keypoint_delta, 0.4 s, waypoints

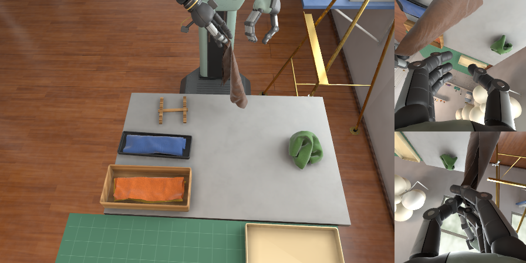R 70 689 829, 65 71 -27, 5 31 95, 0, tips 0 -3 144, 23 -8 143, 0 10 149, -23 -5 143. L 196 701 843, -21 79 -58, 96 29 5, 28, tips 0 24 145, 23 -22 147, 0 -22 147, -23 -22 147. Base. Camera 1870, -3 84 54, 100 4 0

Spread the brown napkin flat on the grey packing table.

R500500500t500514492i500500500m500483493r500500500 L507490507506501500494497500t500504500i500498500m500496500r500496500 B500500500
